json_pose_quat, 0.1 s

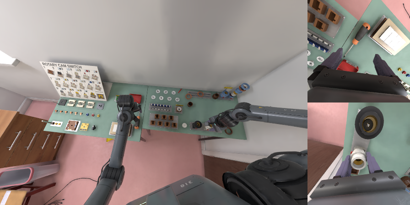R 203 -448 68, 0 0 -100, 100 -3 0, 46. L 461 46 126, 0 0 -100, 0 100 0, 94. Base. Camera 215 -19 821, 37 -13 -92, -33 -94 0
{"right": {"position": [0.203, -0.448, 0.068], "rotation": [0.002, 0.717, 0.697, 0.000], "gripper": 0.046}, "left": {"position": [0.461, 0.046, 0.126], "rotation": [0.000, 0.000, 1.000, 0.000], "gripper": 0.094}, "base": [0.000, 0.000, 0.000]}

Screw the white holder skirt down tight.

{"right": {"position": [0.203, -0.448, 0.067], "rotation": [0.002, 0.781, 0.625, 0.000], "gripper": 0.036}}
